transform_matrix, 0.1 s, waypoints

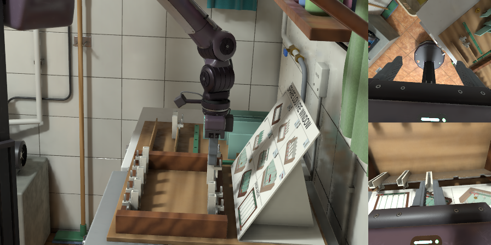R 202 -614 124, 0 0 -100, 70 71 0, 13. L 482 36 478, 0 0 -100, 0 -100 0, 110. Base. Camera -783 -1547 669, 65 69 -32, 73 -68 4
right matrix: -0.714 0.700 0.001 0.202 0.700 0.714 0.002 -0.614 0.001 0.002 -1.000 0.124; gripper: 0.013
left matrix: 1.000 -0.001 -0.002 0.482 -0.001 -1.000 0.002 0.036 -0.002 -0.002 -1.000 0.478; gripper: 0.110
base: 0.000 0.000 0.000

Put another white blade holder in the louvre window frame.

right matrix: -0.708 0.706 -0.003 0.203 0.706 0.708 -0.002 -0.615 0.000 -0.004 -1.000 0.115; gripper: 0.000
left matrix: 1.000 0.000 -0.001 0.482 0.000 -1.000 0.001 0.035 -0.001 -0.001 -1.000 0.479
